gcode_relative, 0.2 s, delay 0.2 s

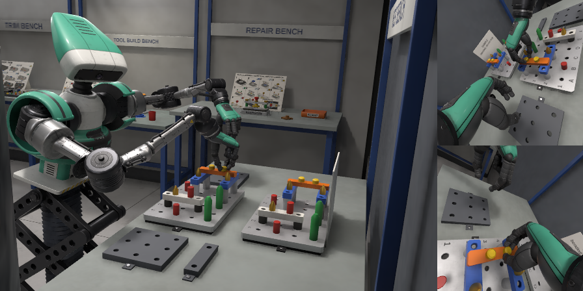R 574 64 102, 3 5 -100, 61 79 6, 12, tips 15 32 124, 24 58 125, 7 60 125, -10 43 56, -22 42 51. L 521 245 150, 1 0 -100, -76 65 -1, 36, tips 15 -22 124, 24 -72 125, 7 -72 125, -10 -40 66, -22 -39 59. Base. Camera 953 -1227 504, -29 93 -24, 95 30 4

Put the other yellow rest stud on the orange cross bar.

T1 G91 G1 X0.0 Y0.0 Z1.0 A0.0 B0.0 C0.0 S13.4
T1 M100 (thumb) -1.0 -6.0 1.0
T1 M100 (index) 1.0 3.4 0.2
T1 M100 (middle) 0.0 5.2 1.2
